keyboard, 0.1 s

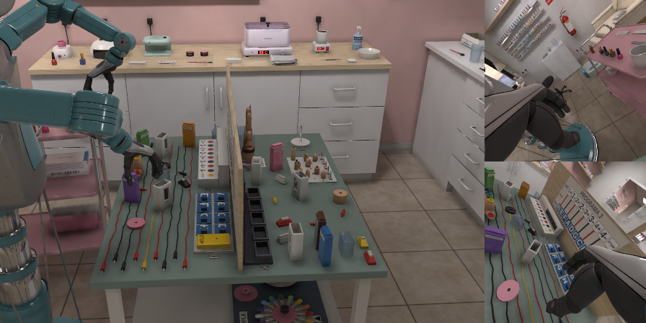R -296 719 1315, 0 100 0, 80 0 60, 66, tips 15 7 125, 21 87 126, 4 88 126. L -520 619 1767, 0 100 0, 98 0 22, 40, tips 15 -19 124, 21 -75 125, 4 -74 125. Base. Camera 921, 0 45 89, 100 0 0

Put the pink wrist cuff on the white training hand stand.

R> x1 B 10 12 -1.1
